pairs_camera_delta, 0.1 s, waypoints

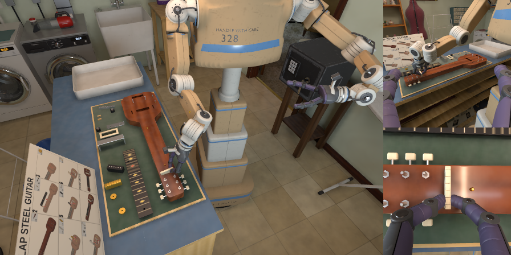R -89 180 967, -40 72 56, -35 -69 63, 1, tips 0 -8 145, 0 9 146. L 392 -129 847, -99 -4 14, 12 -71 69, 126, tips 0 75 146, 0 -74 147. Base. Camera 888, -1 -70 -71

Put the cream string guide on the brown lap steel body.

R: position x=+0 y=+1 z=+1 rotation rx=-0.3 ry=-0.8 rz=+0.8 grip=-1 thumb thumb_x=+0 thumb_y=+28 thumb_z=-17 index index_x=+0 index_y=-43 index_z=-34 | L: position x=-1 y=+0 z=+0 | base forward=+1 left=+0 turn_left=+0.0
